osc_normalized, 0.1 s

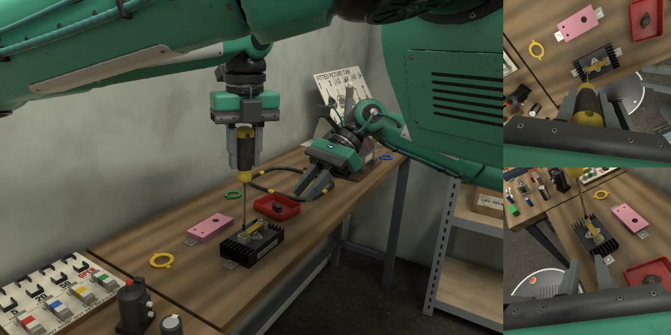R 392 31 103, 2 77 -64, 100 -3 -1, 24. L 404 164 196, 0 2 -100, -28 -96 -2, 31. Camera -116 492 414, 78 -51 -35, -55 -83 0

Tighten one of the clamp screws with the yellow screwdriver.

[0.000, 0.000, 0.000, 0.000, 0.000, 0.000, 0.57, 0.000, 0.000, 0.000, -0.005, -0.006, 0.332, 1.00]
